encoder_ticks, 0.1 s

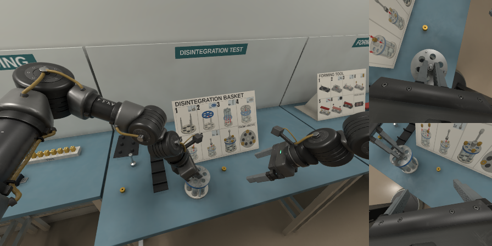R joints 97 58 -97 125 -49 0 -85, 495 -210 146, 28 55 -79, 89 -46 0, 110. L joints 104 17 -113 117 -39 -13 -61, 482 -11 101, 21 -49 -85, -92 -40 0, 15. Torso joints 752. Base. Camera 137 7 583, 80 7 -59, 9 -100 0
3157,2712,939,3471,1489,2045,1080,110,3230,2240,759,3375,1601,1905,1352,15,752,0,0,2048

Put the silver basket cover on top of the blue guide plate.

3157,2712,939,3471,1489,2044,1080,110,3230,2240,758,3375,1601,1906,1352,32,752,0,0,2048
